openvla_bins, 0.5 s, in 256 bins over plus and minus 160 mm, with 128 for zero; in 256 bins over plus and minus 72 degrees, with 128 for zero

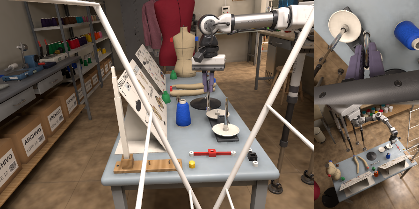R 190 -59 826, 9 92 38, -93 -6 36, 9. Base. Camera 467, -8 -92 -38

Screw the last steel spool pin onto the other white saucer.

134 123 137 127 116 123 1 128 128 128
